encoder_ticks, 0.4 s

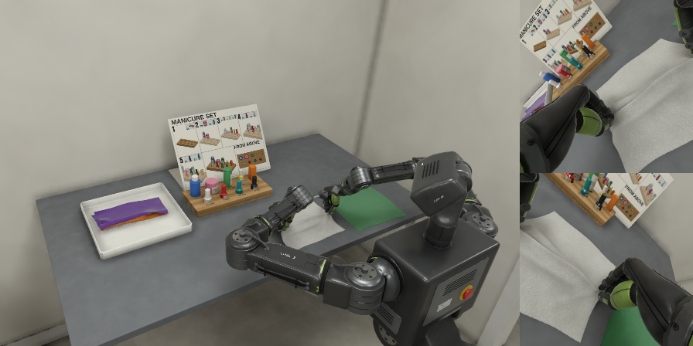R joints 98 38 -99 110 58 -71 74, 521 -108 41, 1 0 -100, 100 8 1, 0, tips 16 37 125, 21 51 125, 4 49 126, -12 46 122, -28 49 109. L joints 88 37 -87 109 54 -78 69, 522 100 40, 0 0 -100, -100 9 0, 0, tips 14 -41 124, 21 -48 125, 3 -51 126, -12 -47 121, -27 -49 110. Torso joints 276. Base. Camera -421 823 967, 72 -46 -51, -52 -85 5
3161,2482,919,3294,2711,1243,2894,0,16,37,125,21,51,125,4,49,126,-12,46,122,-28,49,109,3046,2470,1063,3284,2667,1156,2837,0,14,-41,124,21,-48,125,3,-51,126,-12,-47,121,-27,-49,110,276,0,0,2048

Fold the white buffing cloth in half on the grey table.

3169,2483,926,3295,2723,1235,2888,0,18,59,116,20,40,121,5,41,123,-12,46,122,-28,49,109,3054,2469,1069,3283,2679,1148,2832,0,17,-60,116,20,-38,121,4,-44,123,-12,-47,121,-27,-49,110,276,0,0,2048
